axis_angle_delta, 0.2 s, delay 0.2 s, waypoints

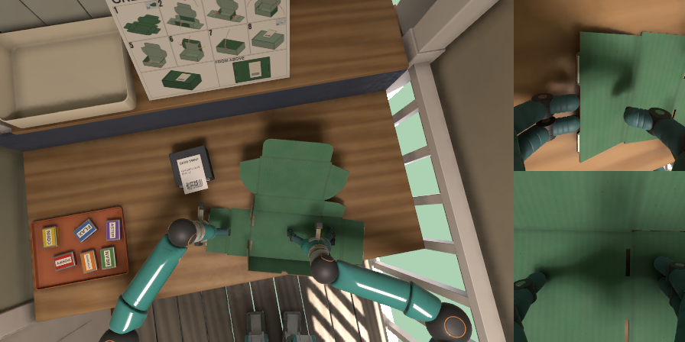R 577 -73 19, 37 -2 -93, -1 -100 1, 118, tips 0 -67 145, 12 65 147, -12 71 144. L 583 244 28, -1 -23 -97, -8 -97 23, 41, tips 0 32 129, 12 -26 130, -12 -26 130. Base. Camera 624 116 1089, 14 -1 -99, 0 -100 1

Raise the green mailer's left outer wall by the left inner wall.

right position: -0.3 -0.1 -1.2; rotation: 0.01 0.99 0.14 0.5; gripper: 11.3; thumb: 0.0 0.1 0.0; index: 0.0 0.0 -0.1; middle: 0.0 -0.7 0.3
left position: 0.0 -1.2 -1.9; rotation: -0.08 0.06 1.00 0.4; gripper: 4.4; thumb: 0.0 0.0 0.1; index: 0.0 -0.3 0.1; middle: 0.0 -0.4 0.0
base: 0.0 0.0 0.0
